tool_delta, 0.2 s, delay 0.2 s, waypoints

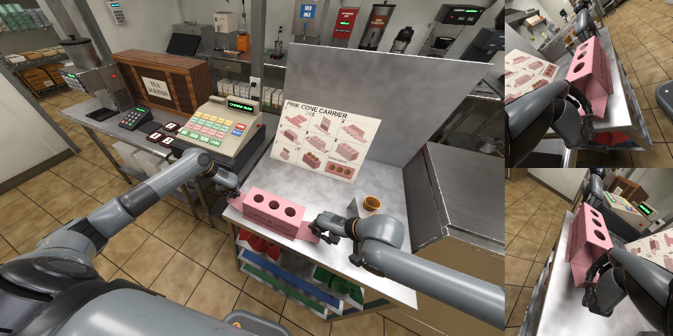R 233 604 259, -3 100 1, -63 -3 78, 0, tips 17 36 107, 24 50 108, 6 44 71, -13 40 63. L -89 601 424, 4 100 -2, -100 4 5, 0, tips 16 -36 107, 24 -50 109, 6 -45 63, -14 -43 56. Base. Camera 1530, 0 72 70, 100 0 0

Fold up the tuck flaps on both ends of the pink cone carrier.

R515531466490505500500t502508497i500494497m500500496r500500496 L515468467510505500501t504492496i500506496m500501501r500500500 B500500500
